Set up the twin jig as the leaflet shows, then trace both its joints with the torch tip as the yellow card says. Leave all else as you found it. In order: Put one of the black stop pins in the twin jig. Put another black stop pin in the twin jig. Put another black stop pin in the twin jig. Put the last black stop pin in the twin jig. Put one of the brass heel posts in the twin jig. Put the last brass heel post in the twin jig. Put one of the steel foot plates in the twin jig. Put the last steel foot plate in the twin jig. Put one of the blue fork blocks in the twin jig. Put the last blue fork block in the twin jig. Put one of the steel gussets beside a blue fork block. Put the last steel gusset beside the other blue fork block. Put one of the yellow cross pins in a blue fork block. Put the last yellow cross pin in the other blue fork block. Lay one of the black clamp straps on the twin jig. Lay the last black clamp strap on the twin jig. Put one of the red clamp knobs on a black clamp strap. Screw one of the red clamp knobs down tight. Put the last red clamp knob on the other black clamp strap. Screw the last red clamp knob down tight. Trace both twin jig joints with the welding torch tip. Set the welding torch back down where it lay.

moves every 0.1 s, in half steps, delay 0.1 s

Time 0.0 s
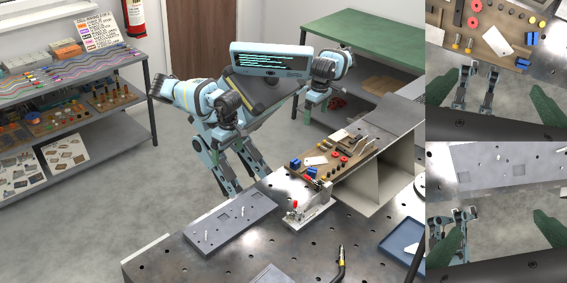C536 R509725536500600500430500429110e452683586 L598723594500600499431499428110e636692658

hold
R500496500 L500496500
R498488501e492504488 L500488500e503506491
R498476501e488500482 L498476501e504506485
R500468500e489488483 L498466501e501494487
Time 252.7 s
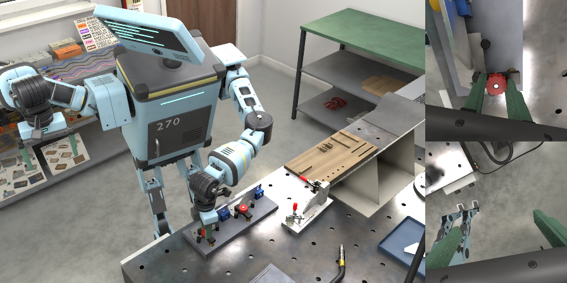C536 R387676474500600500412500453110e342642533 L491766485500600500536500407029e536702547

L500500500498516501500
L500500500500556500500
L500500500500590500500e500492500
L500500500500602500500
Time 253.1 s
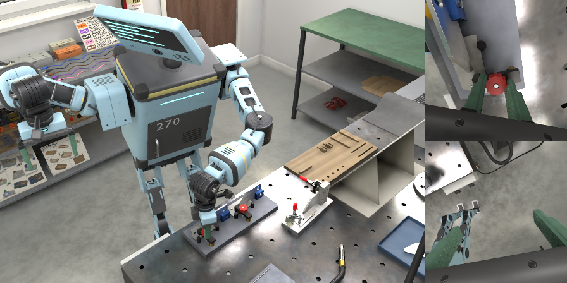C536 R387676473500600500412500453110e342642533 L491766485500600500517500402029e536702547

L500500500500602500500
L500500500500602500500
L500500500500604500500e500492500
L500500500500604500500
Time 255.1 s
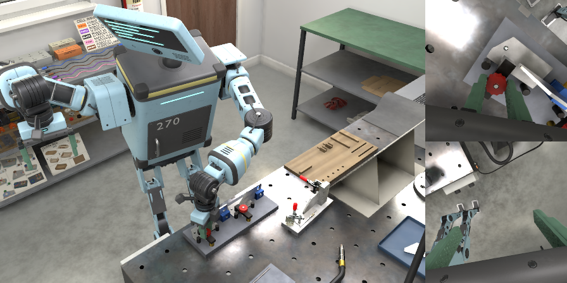C536 R387676473500600500412500453110e342642533 L491766485500600499555501584029e536699547

L500500500500604500500
L500500500500606500500e502496499
L500500500500606500500
L500502500500606500500
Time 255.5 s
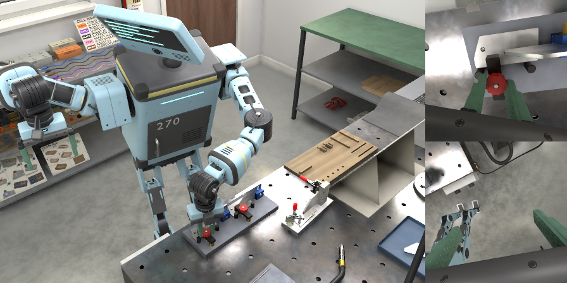C536 R387676473500600500412500453110e342642533 L491766485500600499597500523029e536698546

L500500500500592500500
L500500500500552500500
hold
hold
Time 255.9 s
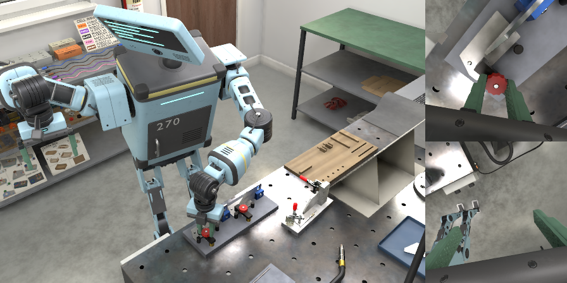C536 R387676473500600500412500453110e342642533 L491766485500600500594500465029e536699546

L500500500500504500511
hold
hold
hold
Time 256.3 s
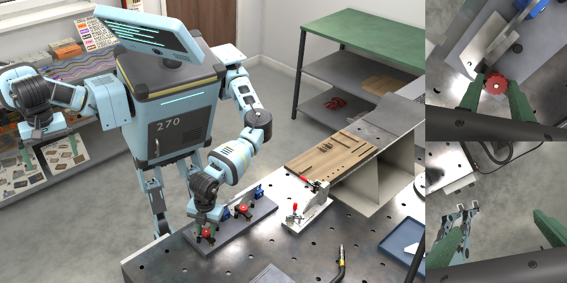C536 R387676474500600500412500453110e342642533 L491766485500600500593500463039e536699546

hold
L502484499e503484501
L503464501
L513446506500488500500
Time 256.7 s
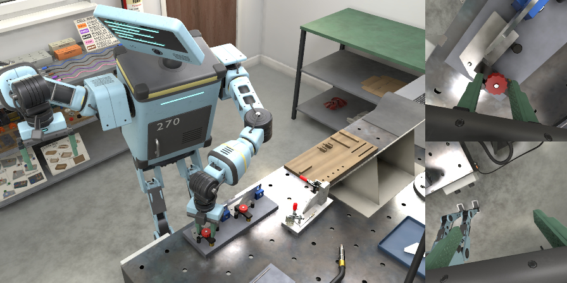C536 R387676473500600500412500453110e342642533 L491765485500600500593500463039e536698546

L529438512500472500500
L554436517500452500500
L572442524500434500500e570462525
L580444526500426500500e573462533
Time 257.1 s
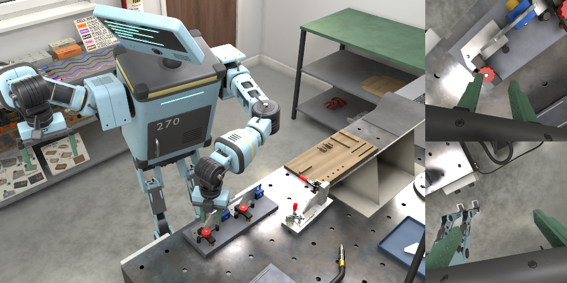C536 R387676473500600500412500453110e342642533 L497752488500600499598500483039e544690549

L582444525501424502500e568464536
L579446524501426502500
L577450525502428499500
L575452526502430499500
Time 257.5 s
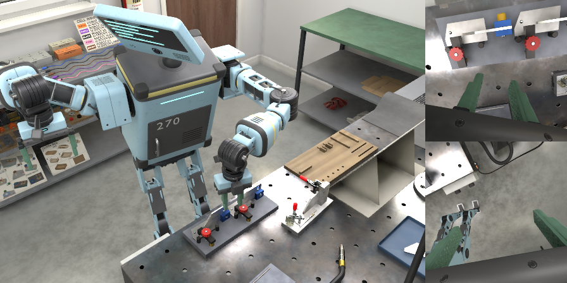C536 R387676474500600500412500453110e342642533 L515740493500600499592501538039e559683557

L574456525500430500500
L577460525500428500500e546470544
L579460524501428502500
L582458525501426502500
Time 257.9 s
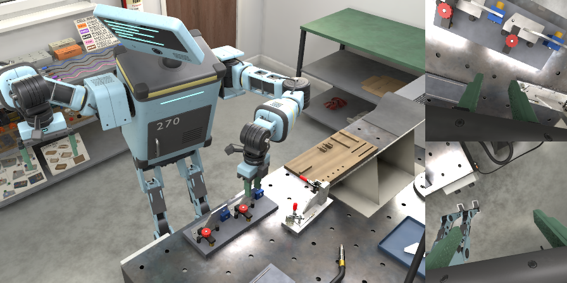C536 R387676474500600500412500453110e342642533 L531730499500600499559501581039e570677566

L583458526502424499500
L580458526502424499500
L580458526500424500500e530476545
L583458526500424500500e527474544
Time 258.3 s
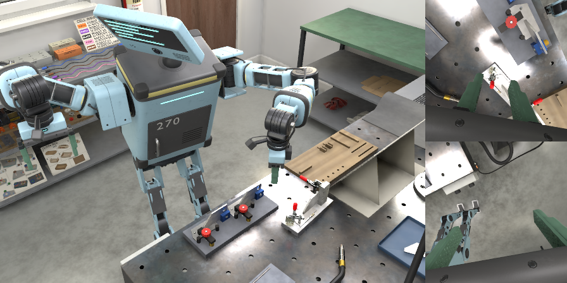C536 R387676473500600500412500453110e342642533 L549720505500600499506501600039e579673576

L583456526500426500500e523478542
L580458526500426500500e519482540
L580458526500424500500e517482539
L580462526503426501500e512484533
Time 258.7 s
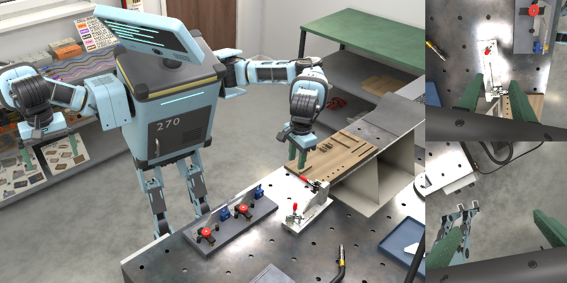C536 R387676474500600500412500453110e342642533 L567711512500600498451501587039e584668586

L579462524502430499500
L576466524500430500500
L577472525500428500500
L577476525500428500500
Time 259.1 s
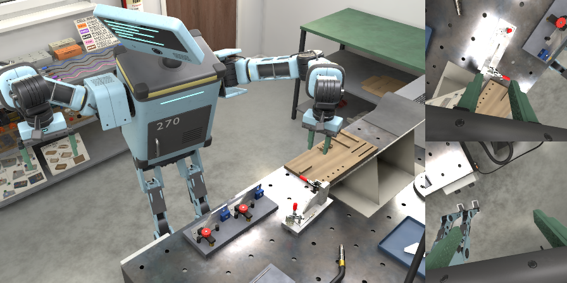C536 R387676473500600500412500453110e342642533 L584703518500600499412500548039e587665593

L580476526502426499500e503486515
L580476526502426499500e501486512
L579474524500426500500e498486508
L564468520499442498500e496484501
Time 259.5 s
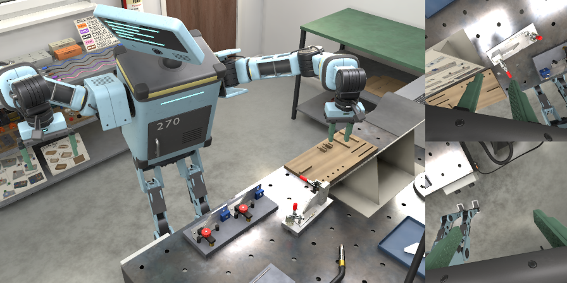C536 R387676473500600500412500453110e342642533 L601697524500600500400500493039e588663597

L541462514499462498500
L519460507500480500500
L507460500
L502476499
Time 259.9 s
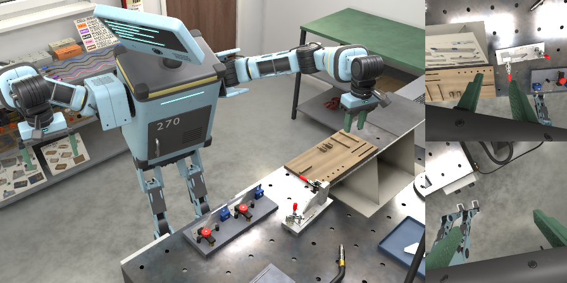C536 R387676474500600500412500453110e342642533 L611689527500600499408499461039e586660596

L500492500
hold
L500500500
hold
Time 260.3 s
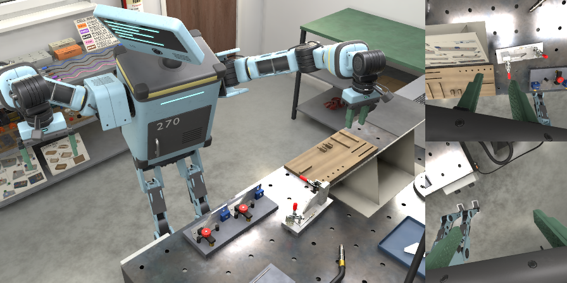C536 R387676474500600500412500453110e342642533 L612686527500600499408499462039e585658595

B500499503
B502498511
B503497520
B504496528
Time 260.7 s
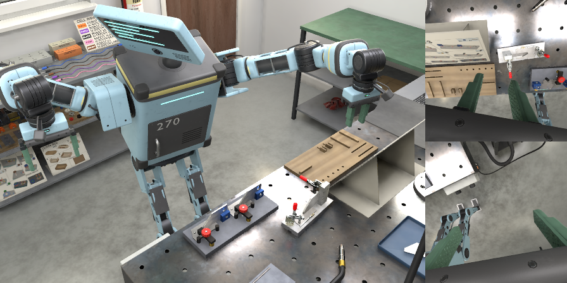C536 R390676472500600500413500451110e343642531 L613686530500600499409500460039e585658596

B505495537
B507494545
B508493552
B509492558
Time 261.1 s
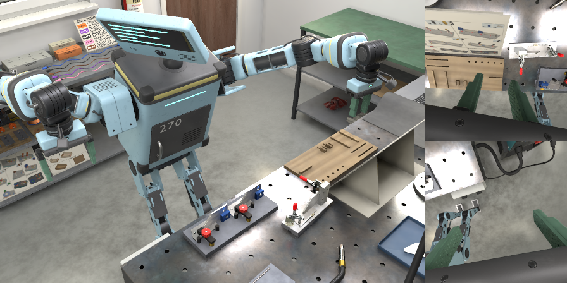C536 R405676462500600500419500441110e351642516 L620686547500600499414500449039e584658607

B510491564
B511490569
B511489574
B511489577
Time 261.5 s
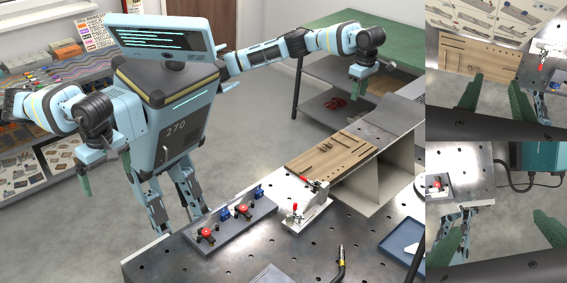C536 R434676449500600500433500426110e369642492 L627686575500600499426499433039e580658627

B512489579
B513489580
B513489580
B512489580
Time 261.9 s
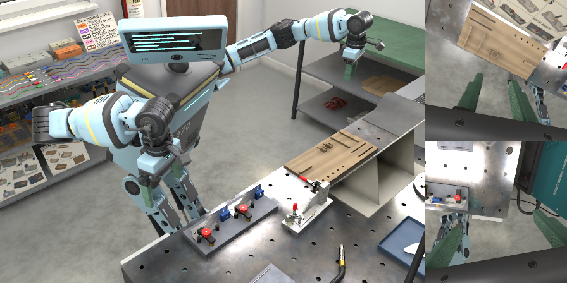C536 R471676441500600500453500412110e397642468 L628686611501600499445499417039e570658650

B512489579
B512490575
B511490572
B510490568
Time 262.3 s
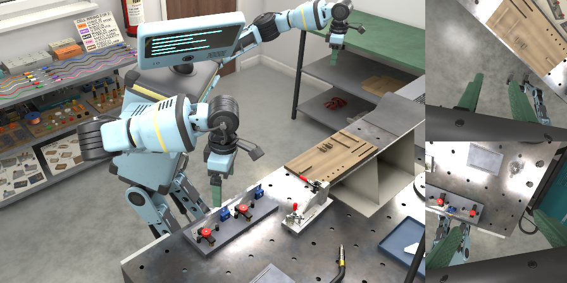C536 R508676443500600500475500403110e430642452 L620686645501600499466499406039e554658669

B509491563
B509492556
B508493550
B506494542
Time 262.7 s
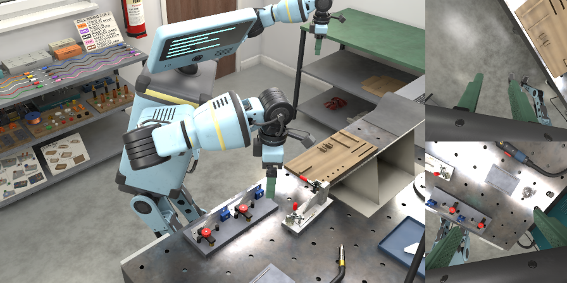C536 R536676451500600500493500400110e459642444 L609686670501600499484499401039e539658682

B505495534
B504496525
B502498517
B501499508
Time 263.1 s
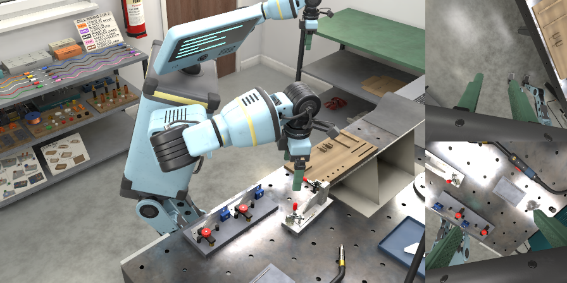C536 R550676457500600500503500400110e475642443 L601686681501600499493499400039e529658687

hold
hold
hold
hold
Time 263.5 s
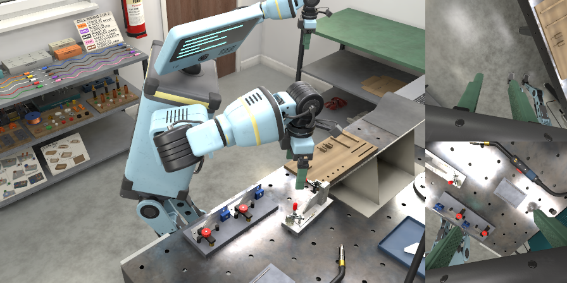C536 R551676457500600500503500400110e477642443 L600686682501600499494499400039e528658688

R499516488502496496460
R498536475506492494460
R495560457508486490460e473556467
R495576446510482486462e466576463
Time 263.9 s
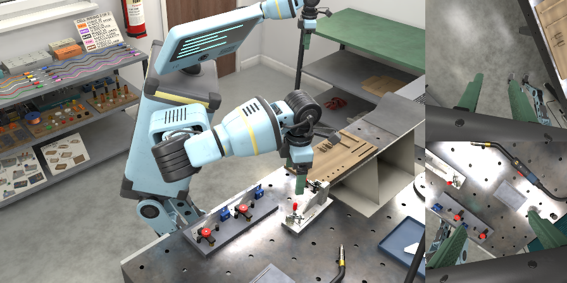C536 R550682454503600503508503400087e476647439 L600686683501600499494499400039e528658688

R496576447510482486500e468582466
R498572453508484487500e468564478
R498570453507484486500e462540490
R495574450507482486500e457522497
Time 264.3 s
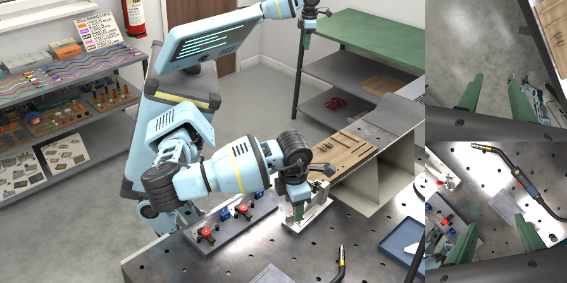C536 R550698442513598512522509403056e469663433 L600686682501600499494499400039e528658688

R495578446507482486500
R494582441508482483500
R493586440507482481500
R493586440507482481500
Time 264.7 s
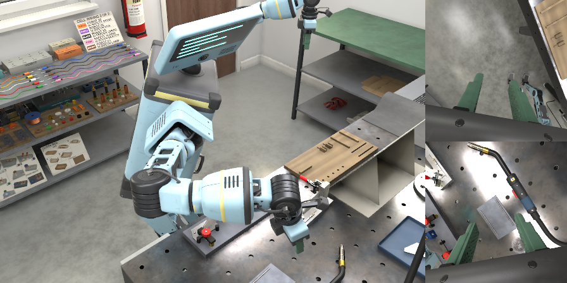C536 R549716430523595520537511408056e461667432 L600686683501600499494499400039e528658688

R495586438507482481500
R496588440506482479500
R496588440507482478500
R494586441506480477500
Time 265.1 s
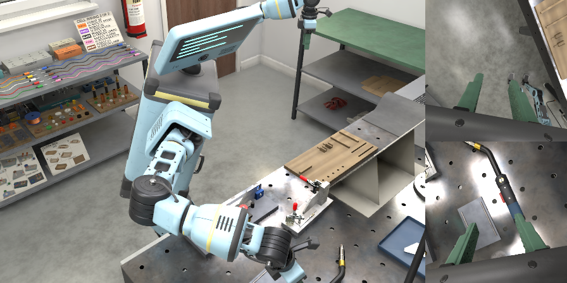C536 R548735417533590529550509414056e459672431 L600686683501600499494499400039e528658688

R499584448503480476500
R509582467502482477500
R519576485503486479500
R520556501502490484500
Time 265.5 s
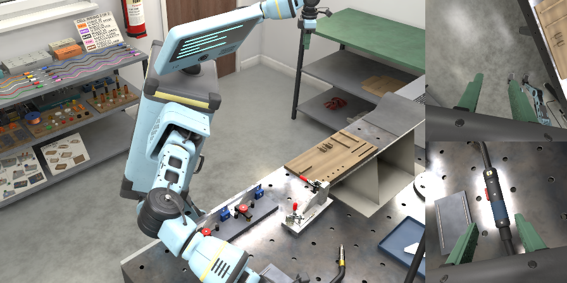C536 R548754408543582538563503423056e465681429 L600686682501600499494499400039e528658688

R516536509499494491500
R509516506
hold
R500500500500500500500
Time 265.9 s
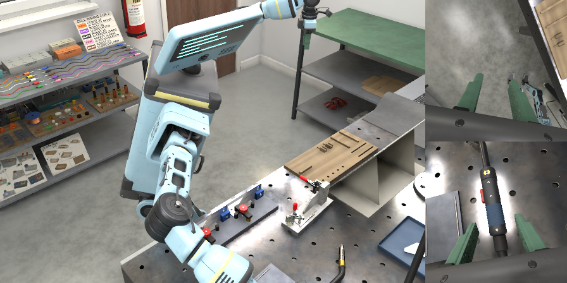C536 R551760408546579540566499425056e469685429 L600686683501600499494499400039e528658688

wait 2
R507516510
R513532520
R518544524501500502500
R523548523
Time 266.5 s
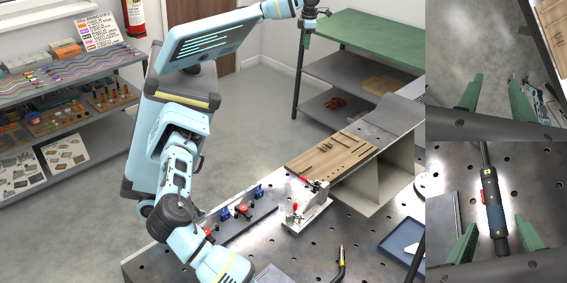C536 R553764411546579540566500425056e471686428 L600686683501600499494500400039e528658688

R523548523
R522540522
R514526514
R510514508
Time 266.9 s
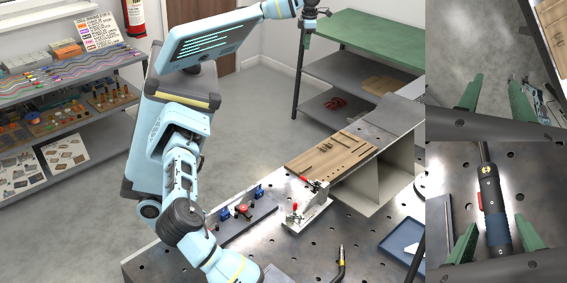C536 R557774416546579541566500425056e477689428 L600686682501600499494500400039e528658688

R504506502
hold
hold
R500500500500500500460
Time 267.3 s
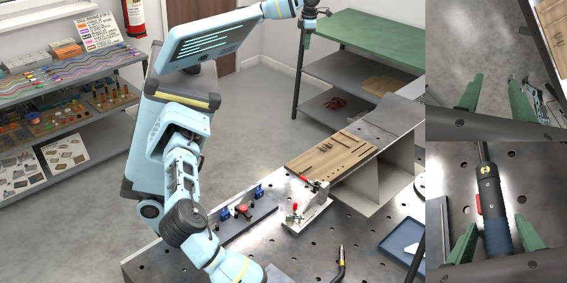C536 R558776417546579541566500425056e478690428 L600686682501600499494500400039e528658688

R500500500500500500460
R500500500500500500460
R500500500500500500462
hold
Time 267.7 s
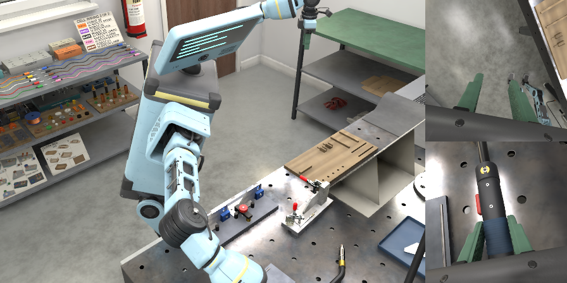C536 R558776417546579540566500425035e478690428 L600686682501600499494500400039e528658688

hold
R500498500
R500488500
R500472500
R501452502
R501440502
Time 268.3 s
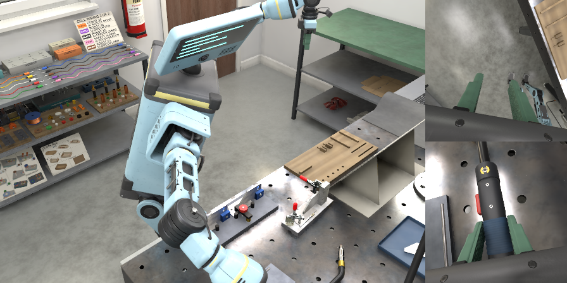C536 R558774417544580540566500425035e477689428 L601686682501600500494500400039e528658688

R500434500
R499438498
R500454500
R500470500
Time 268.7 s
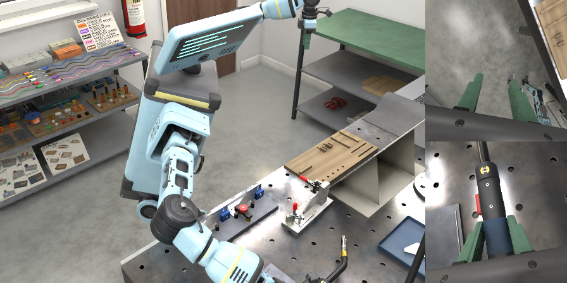C536 R558762417545580540566500425035e472686428 L600686682501600500494500400039e528658688

R498482501
hold
hold
R500494500502500496500
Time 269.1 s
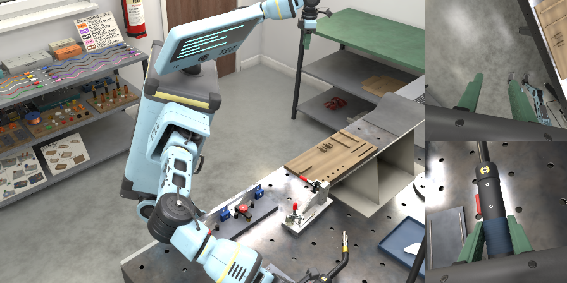C536 R559758417545580540566500425035e471685428 L600686682501600500494500400039e528658688

hold
hold
R501480497506508501500
R503464493512516504500
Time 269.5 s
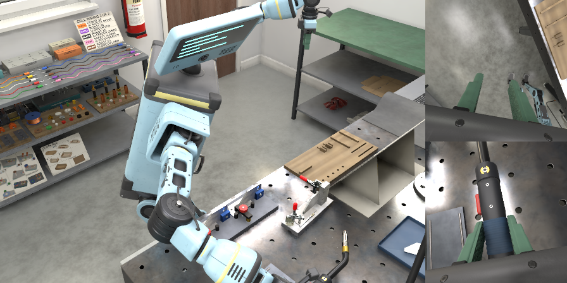C536 R559758417546579541566500425035e471685428 L600686682501600500494500400039e528658688

R502448489519524507500
R503438486524530510500
R503430483526536514500
R503426483527538515500
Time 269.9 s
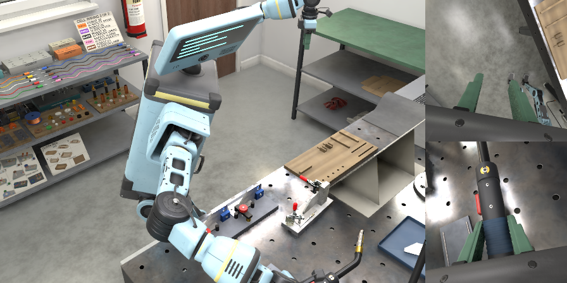C536 R560749414548577542552514416035e469683429 L600686682501600500494500400039e528658688

R504424485529538514500
R505426489531536513500
R504428492532536515500
R504428495530536516500
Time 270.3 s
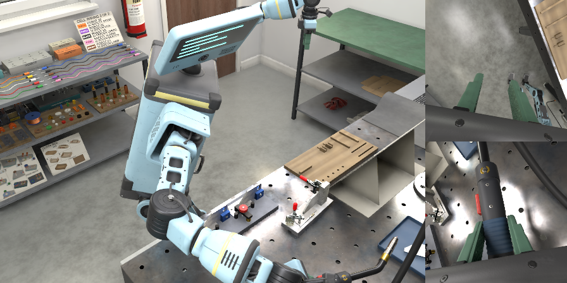C536 R561734411550575543522537410035e469682429 L600686682501600500494500400039e528658688

R504432499529536514500
R505432504531536513500e497498499
R504436509532536515500e497498499
R504436514532536515500e497494499
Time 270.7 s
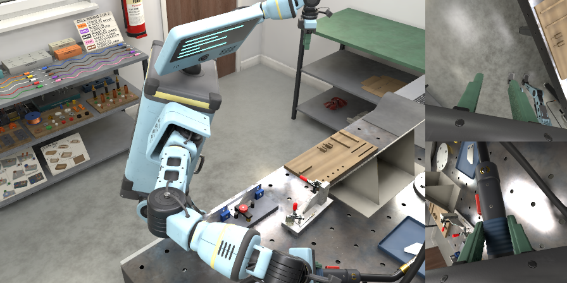C536 R562720411553572545491557418035e469680429 L600686682501600500494500400039e528658688

R502440518532536515500e493490500
R503442522532536515500e488494501
R504444528532536515500e488486501
R503450534533534517500e485484503
